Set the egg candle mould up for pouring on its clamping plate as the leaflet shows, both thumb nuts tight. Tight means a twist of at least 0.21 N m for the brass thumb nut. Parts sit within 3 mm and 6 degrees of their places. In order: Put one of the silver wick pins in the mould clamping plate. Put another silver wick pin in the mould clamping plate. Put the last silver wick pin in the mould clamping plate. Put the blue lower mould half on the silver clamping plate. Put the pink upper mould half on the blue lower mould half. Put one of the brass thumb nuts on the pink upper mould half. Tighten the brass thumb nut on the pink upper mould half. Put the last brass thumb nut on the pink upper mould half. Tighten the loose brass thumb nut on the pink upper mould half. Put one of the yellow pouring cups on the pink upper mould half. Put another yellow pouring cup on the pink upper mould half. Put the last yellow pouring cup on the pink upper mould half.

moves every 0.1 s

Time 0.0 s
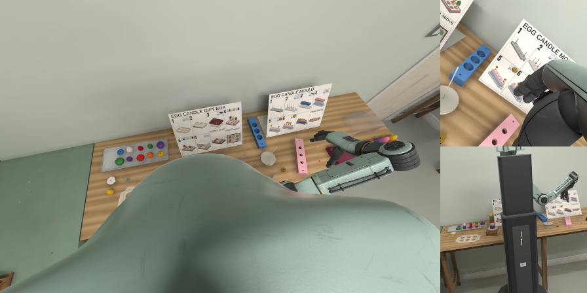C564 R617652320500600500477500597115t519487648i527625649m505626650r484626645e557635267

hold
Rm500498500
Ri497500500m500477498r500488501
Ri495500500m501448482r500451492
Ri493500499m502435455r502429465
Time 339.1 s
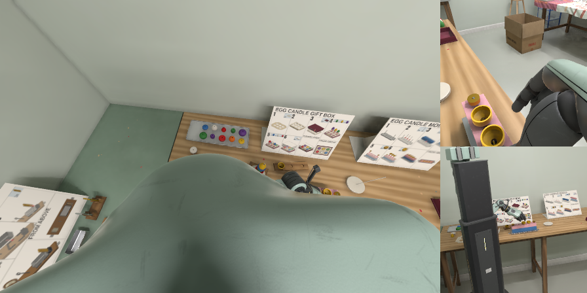C564 R616680276548581533557500418037t519518649i520595650m508552589r487548579e493659246

R500492503499495500500
R499492505499492501500
R499494506500489501500
R500496508500486501500
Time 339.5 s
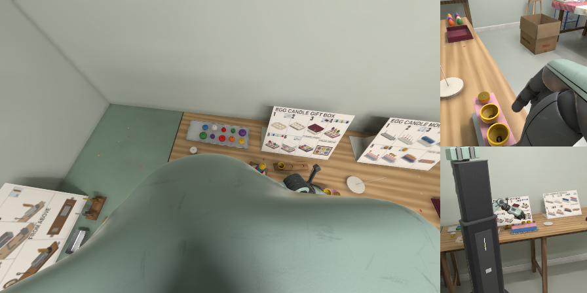C564 R616677279542582539568500426037t519518649i520595650m508552589r487548579e493659246

R500497509499484500500
R499497510499482500500
R499498510500481501500
R499499510500482501500
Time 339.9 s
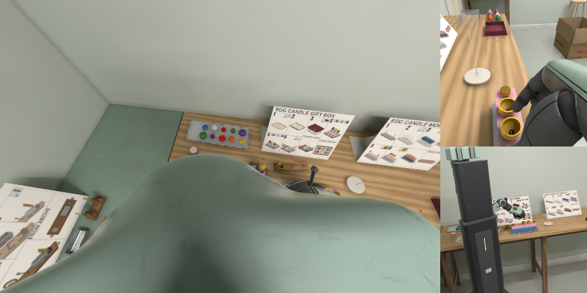C564 R615676284529583548585500448037t519518649i520595650m508552589r487548579e493659246

R499500511500482500500
R499501511499481500500
R500501511499482500500
R500501511500482500500
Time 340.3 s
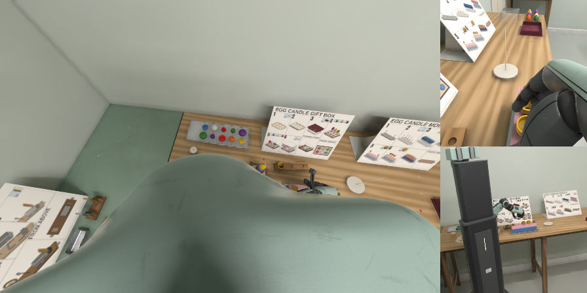C564 R614676289515584553596500474037t519518649i520595650m508552589r487548579e495659247

R499501511500482500500
R499502511500481501500
R499502511500481501500
R499503512500482500500
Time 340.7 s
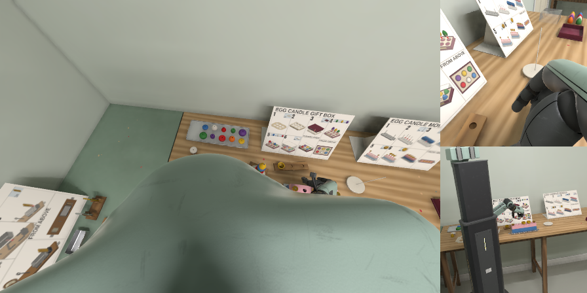C564 R613677294498584554600500502037t519518649i520595650m508552589r487548579e502659248

R499503512500482500500
R499504512500482500500
R498504512500482500500
R498504512500482500500
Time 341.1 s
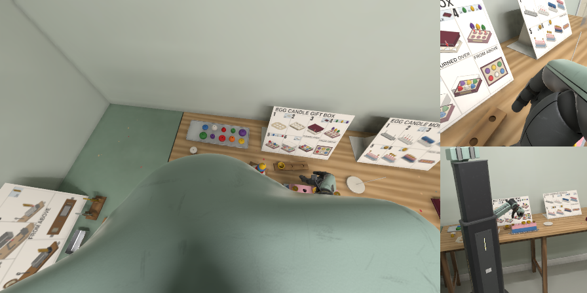C564 R611679300484584551595500530037t519518649i520595650m508552589r487548579e510658248

R498505512500481500500
R497506513500481501500
R497506513500482501500
R496507513500482500500
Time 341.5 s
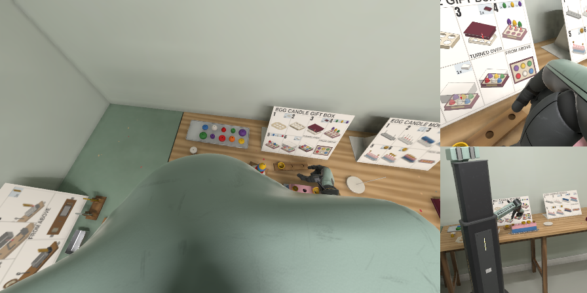C564 R610682305469584544583501556037t519518649i520595650m508552589r487548579e520656249

R495509513500482500500
R494511513501482501500
R494512514501482501500
R492514515501483501500
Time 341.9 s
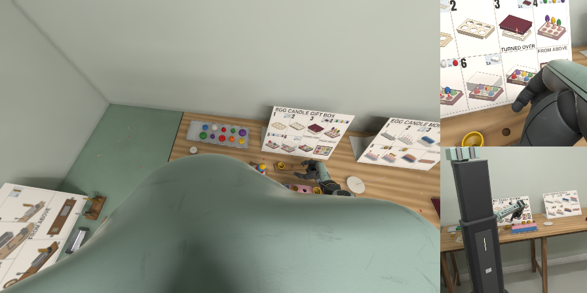C564 R606687311457583535564501577037t519518649i520595650m508552589r487548579e529653252

R490517515500484501500
R488519514500487501500
R487520512501490500500
R489517508501495500500
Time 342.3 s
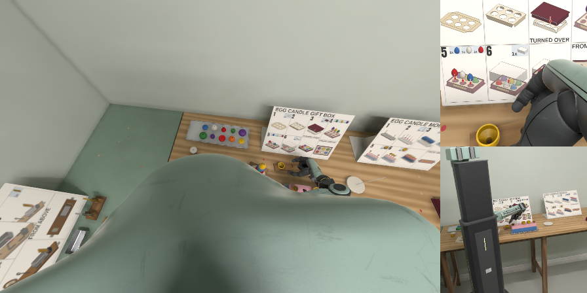C564 R601696316450583527548501588037t519518649i520595650m508552589r487548579e534651254

R492513506500498500500
R495507503
hold
hold
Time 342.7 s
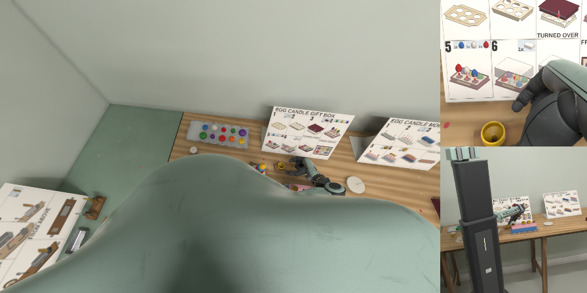C564 R599698318450583526547501588037t519518649i520595650m508552589r487548579e533651255

R497505502t500502500i500498500
R493512505t500501500i500499500
R489517507t500505499i500495499m500500499r500500499
R487519508t500501500i500498500m500500501r500500501
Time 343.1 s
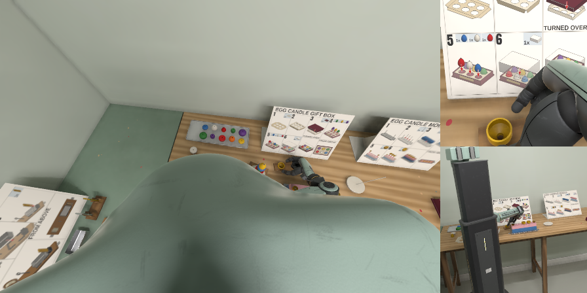C564 R596704320450583526548501588033t519520648i520592650m508552589r487548579e531652255

R489516507501500499500t500501500i500498500
R493510504t500504500i500495500m500500499r500500499
R496505501t501500500i500499500m500501500r500501500
Rt500504500i500495500m500500499r500500499
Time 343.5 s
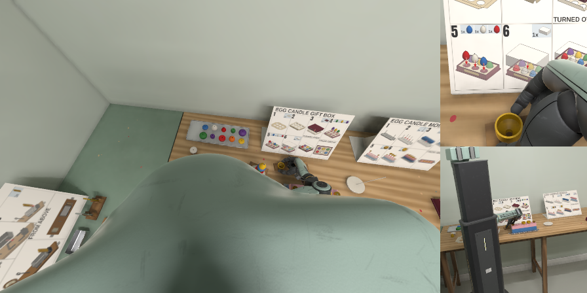C564 R593708321451583527548500588030t520522648i520589650m508552589r487549579e528653255

Rt500499500i500502500m500500501r500500501
Rt500501500i500498500
Rt500503500i500496500
Rt500507500i500492500
Rt500510500i501490500
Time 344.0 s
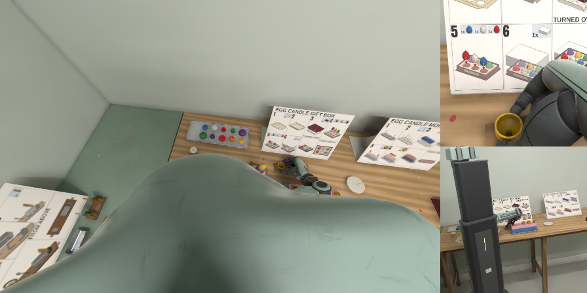C564 R593708321451583527548500588022t520527649i520584650m508552589r487548580e528653255

Rt500509500i500495500
Rt500499500i500498500
Rt500503499i500494498m500500499r500500498
Rt500506498i501490497m500500496r500500496
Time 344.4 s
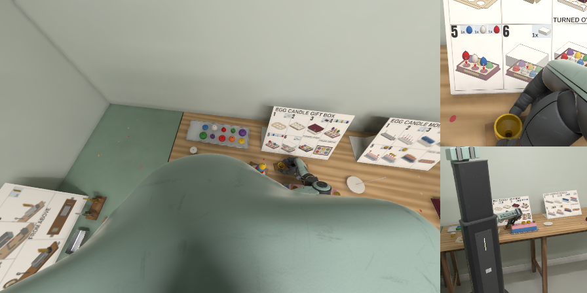C564 R593708321451583527548500588021t520527649i520582650m508552589r487548579e528653255

Ri501492498
Rt500510498i501492499m500500496r500500496
Rm500500496r500500497
R500497500m500500496r500500497
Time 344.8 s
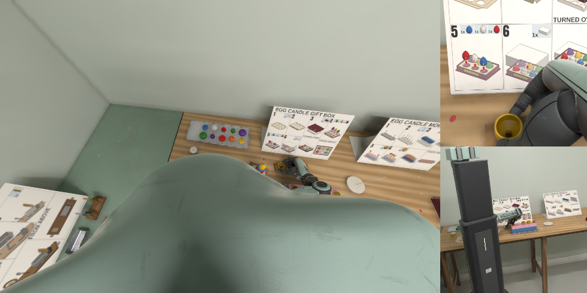C564 R593708321451583527548500588020t519528648i520581650m508552583r487548574e528653255

R500495501m500500496r500500497
R500492501
R500489500t501509499m500500496r500501497
R500486499
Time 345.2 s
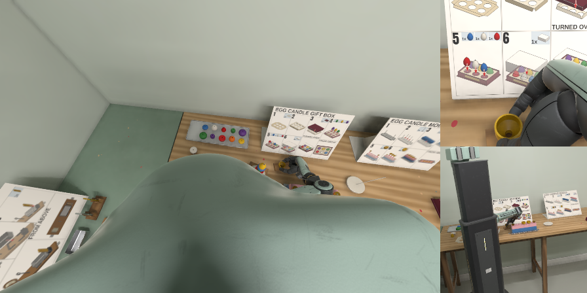C564 R593704322451583527548500588020t519528649i520581650m508552579r487549571e528653255

R500486500m500500497r500501497
R500491500i501491498m500501498r500501498
R499497500500500501500
Rm500502499r499502499
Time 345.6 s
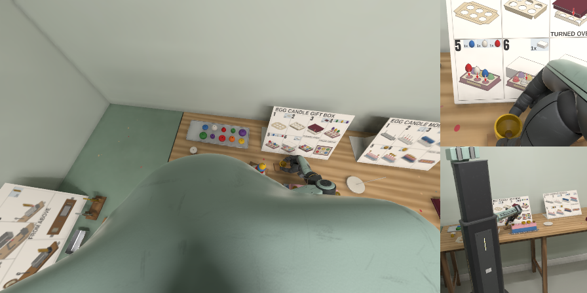C564 R593701321451583527548500588020t520528649i520581650m508553576r487550568e527653255

hold
R501498500
R501493499500502500500
R501487497500504500500
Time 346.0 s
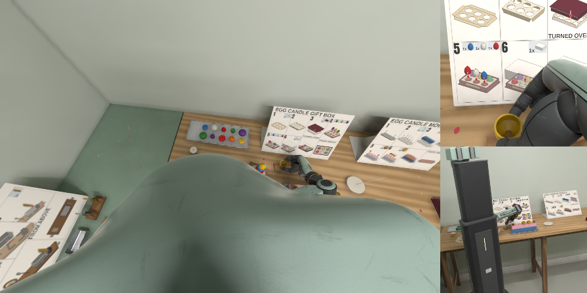C564 R593698321451583528550500587021t520528649i520581650m508554576r486552568e527653255

R501484493500508500500
R502484491500511500500
R503485489500514500500
R504485487500516500500
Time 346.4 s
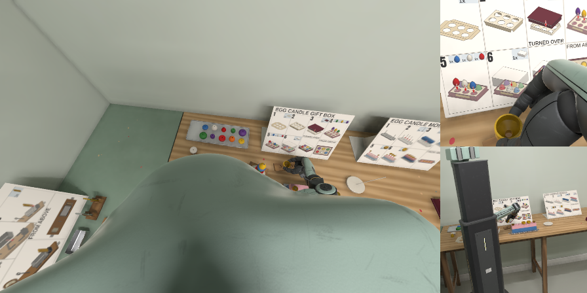C564 R595691317457583536565500576021t520528649i520581650m508554576r486552568e521655252

R504486487500518500500
R504488487500518500500
R504489487500518500500
R504489487500518500500
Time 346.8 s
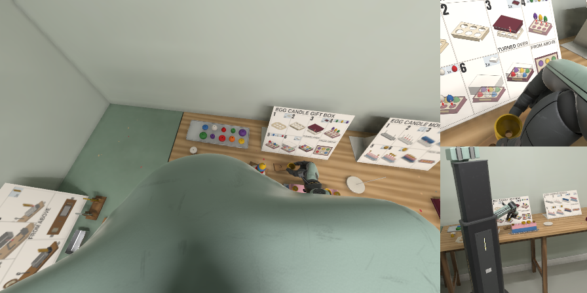C564 R597686312469583547584500555021t520528649i520581650m508554576r486552568e510658250

R503490487500518500500
R503491487500518500500
R504491487500518500500
R504491487500517500500
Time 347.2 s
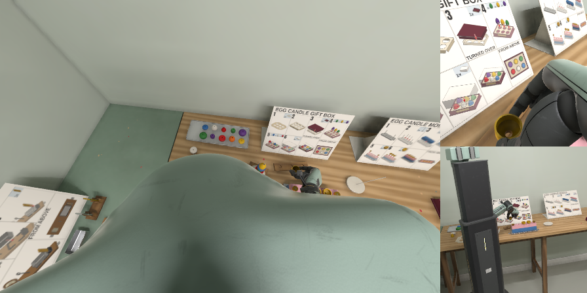C564 R600681306483583554596500530021t520528649i520581650m508554576r486552568e501659248

R503492488500517500500
R503492488500518500500
R504493488500518500500
R503494488500518500500
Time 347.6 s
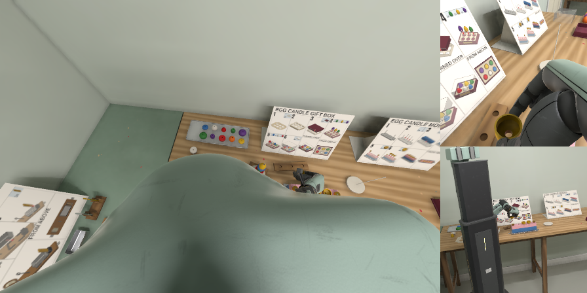C564 R602678301499582557600500502021t520528649i520581650m508554576r486552568e493659246

R503493488500518500500
R504494488499518500500
R504495489499518500500
R503496488500518500500
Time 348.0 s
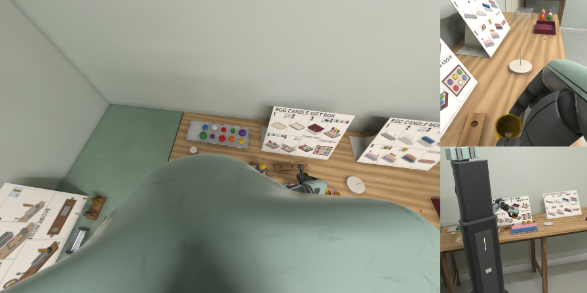C564 R604675295514582555597500474021t520528649i520581650m508554576r486552568e488658245

R503496488500518499500
R504496489499518500500
R504497489499518500500
R504499489500518500500
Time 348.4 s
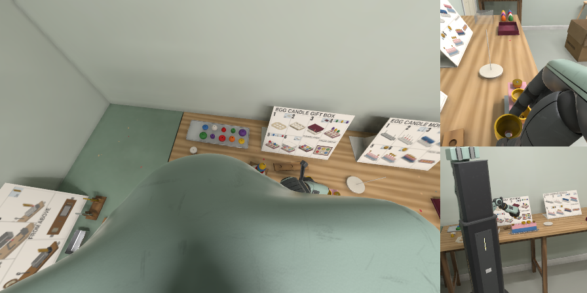C564 R607674289529582548586500449021t520528649i520581650m508554576r486552568e487658243

R504502489500518500500
R504504489500518500500
R504507490500517500500
R504510492499515500500
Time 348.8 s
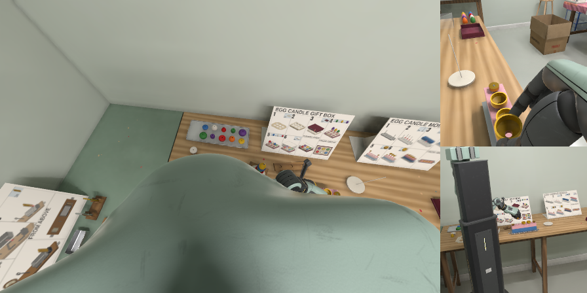C564 R609676284541582539569500428021t520528649i520581650m508554576r486552568e489658243

R503515493499512501500
R502519495500509501500
R501518497500505500500
R500515499500502500500
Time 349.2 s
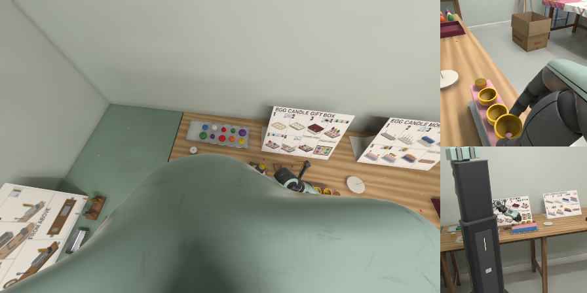C564 R610684282545582534560500420021t520528649i520581650m508554576r486552568e490659244

R499509499
hold
hold
hold
R500503500
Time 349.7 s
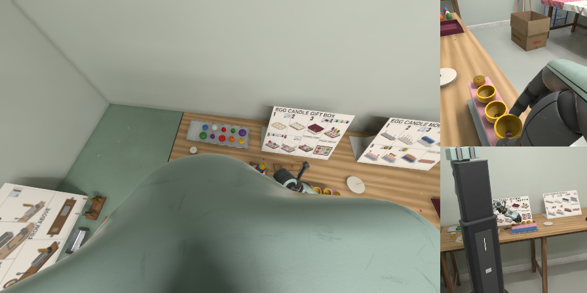C564 R610685282545582534560500420021t520528649i520581650m508554576r486552568e490658243

R500506500
R500508499
R500507499
R500507500
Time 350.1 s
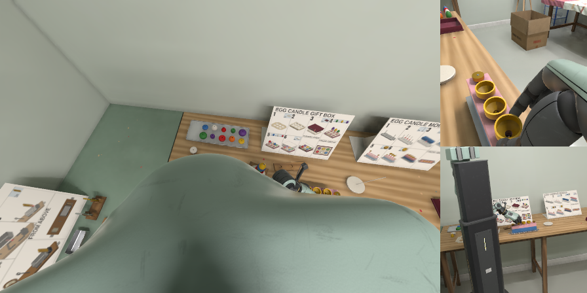C564 R610688282545583534560500420021t520528649i520581650m508554576r486552568e489658243

R500507500
R500505500
R500503500t501507499i501494499
R500502500500501500500t500502500i500498500
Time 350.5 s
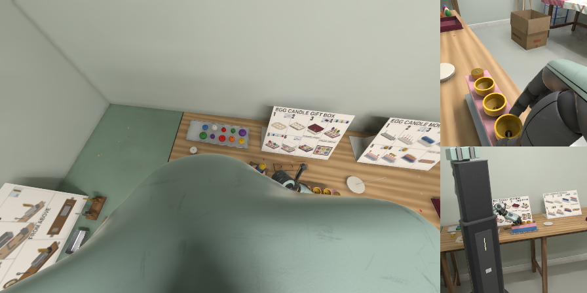C564 R610691282545583534560500420021t520528649i520581650m508554576r486552568e489658243

Rt500499500i500501500
hold
R500500500500499500500t500501500i500499500
R500496500t500501500i500499500
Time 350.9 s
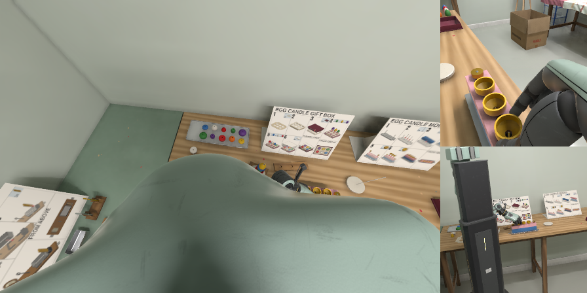C564 R610690282545583534560500420023t520527649i520583651m508555576r486552568e489658243

R499491500t500499500i500501500
R498485499t500494499i500506499m500500501r500499501
R496481497t500490499i500511499m500499506r500498505
R492482494t500490500i500511500m500498509r500499506
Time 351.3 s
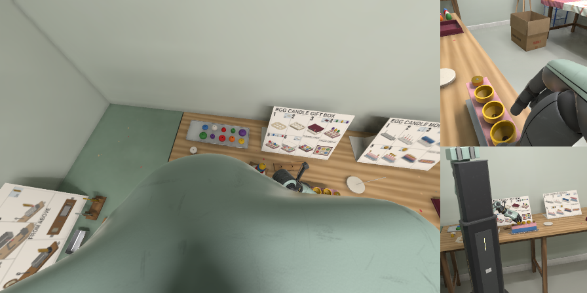C564 R608684281545582534560500420033t520520648i520590650m508554579r486550571e488658243

R488486491t500495500m500498509r501499506
R489491491t500499500i500502500m500500507r501499506
R491496493t500501500m500500505r501499505
R495499497r500499504
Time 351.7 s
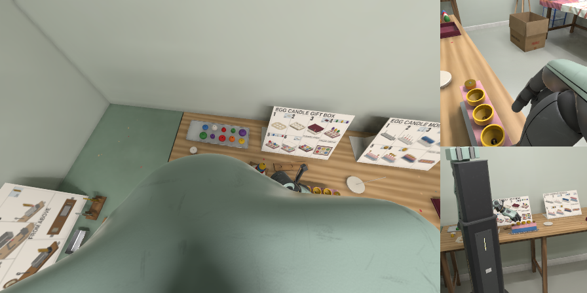C564 R604680278545582534560500420037t520517649i520594650m508553589r487549578e484658241

hold
hold
R497493497t500498500i500502500r500500501
R493485494t500495500i500506500
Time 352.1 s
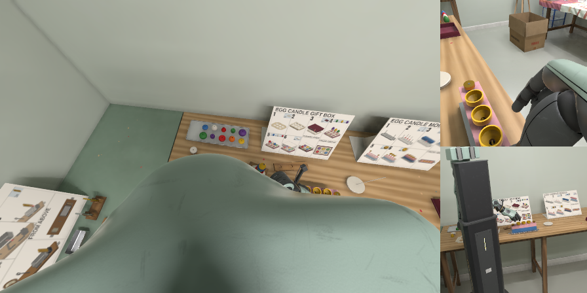C564 R603678277545582534560500420038t520517649i520595650m508552589r487549579e483658240

R488477491t500491500i500509500
R485471490t500489500i500511500
R485470489
R486472490t500495500
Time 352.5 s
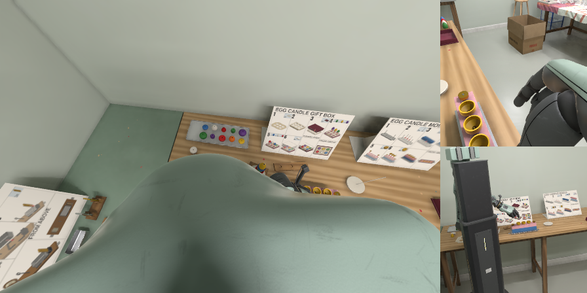C564 R597666272545582534560500420055t520506649i520607650m508552589r487549580e481657239

R489478492
R493485495499500500500
R497493498
hold
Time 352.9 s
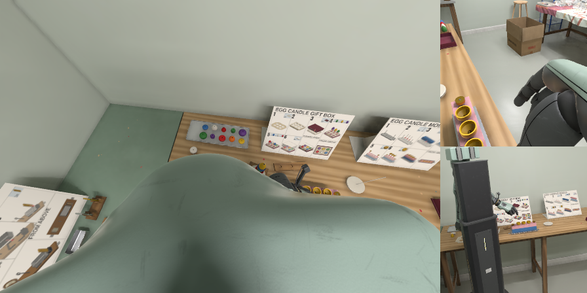C564 R594660270545583534560500420056t519505649i520607650m508552589r487549580e480657239

R500499500
hold
R500500500
hold
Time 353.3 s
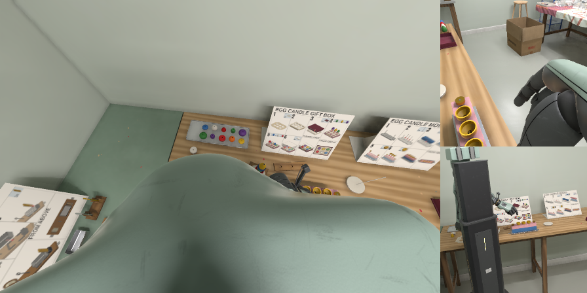C564 R594660270545583534560500420056t519505649i520607650m508552589r487549580e480657239

hold
hold
hold
hold
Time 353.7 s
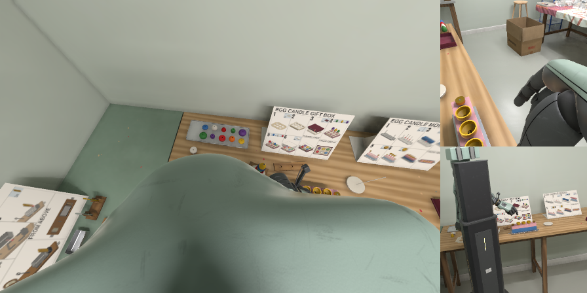C564 R594660270545583534560500420056t519505649i520607650m508552589r487549580e480657239

hold
hold
hold
hold
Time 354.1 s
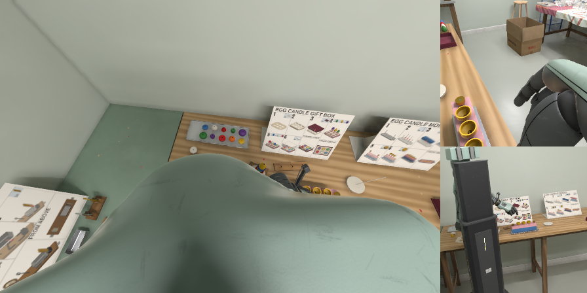C564 R594660270545583534560500420056t519505649i520607650m508552589r487549580e480657239

done
